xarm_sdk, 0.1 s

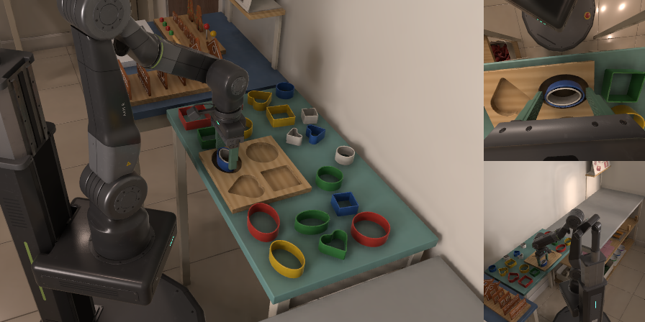R 285 206 37, 0 0 -100, -55 83 0, 79. Base. Camera 480 -819 877, -11 76 -64, 98 18 4
arm.set_servo_cartesian([285.0, 205.5, 37.1, 180.0, -0.2, -146.5])
arm.set_gripper_position(610)
base.move(0.0, 0.0, 0.0)

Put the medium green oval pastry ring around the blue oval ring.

arm.set_servo_cartesian([294.9, 198.4, 59.9, 179.9, 0.0, -146.5])
